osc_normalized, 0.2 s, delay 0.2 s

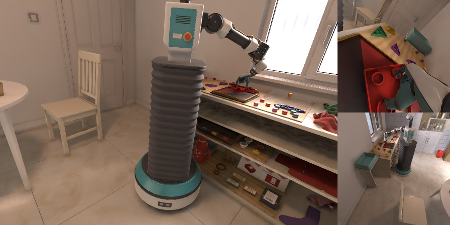R 338 -550 865, 1 2 -100, 64 77 2, 44, tips 16 8 125, 15 89 126, 6 45 62, -10 43 56, -22 42 51. Base. Camera -1173 -19 1215, 92 4 -40, 8 -99 7

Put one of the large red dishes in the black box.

[-0.002, 0.002, -0.033, 0.000, 0.000, 0.000, 0.41, 0.000, 0.000, 0.000, 0.000, 0.000, 0.000, 0.000, 0.000, 0.000, 0.000, 0.000, 0.000, 0.000, 0.000, 0.000, 0.000, 0.000, 0.000]
